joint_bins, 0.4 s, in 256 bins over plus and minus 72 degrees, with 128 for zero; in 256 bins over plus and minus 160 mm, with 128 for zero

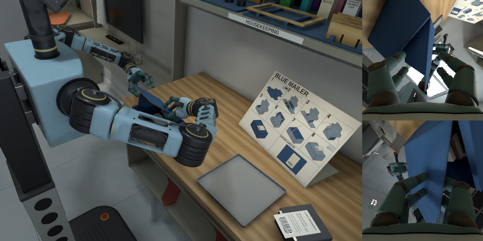R joints 70 51 -89 92 -32 56 -46, 449 -54 996, -19 90 -40, -64 -42 -64, 3, tips 18 4 127, 19 23 130, -19 22 130, -19 2 127. L joints 71 61 -98 89 -16 61 -64, 450 137 987, -9 -95 -29, 69 -27 68, 64, tips 18 40 131, 19 -41 131, -19 -39 131, -19 39 131. Torso joints 746. Base. Camera -96 -807 1642, 51 61 -61, 79 -61 4

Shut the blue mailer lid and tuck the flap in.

127 127 128 127 128 128 127 0 128 127 129 128 127 128 128 127 127 128 127 129 174 143 108 170 64 105 227 145 128 128 128 128 128 128 128 128 128 128 128 128 131 128 128 128
